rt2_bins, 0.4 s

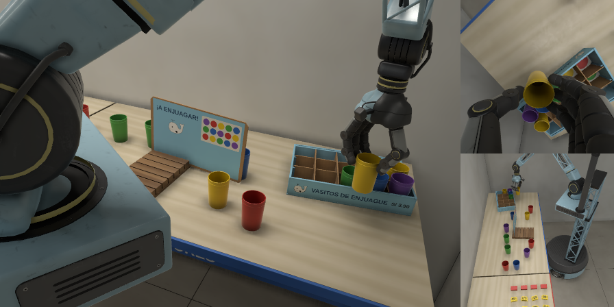R 764 0 179, 0 0 -100, 6 100 0, 50, tips 0 -35 175, 30 29 177, 0 38 179, -30 30 177. Base. Camera 47 -386 584, 53 70 -49, 82 -58 5

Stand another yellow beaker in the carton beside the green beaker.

0 133 191 150 128 128 126 197 128 128 128 128 128 128 128 128 128 128 128 128 128 128 128
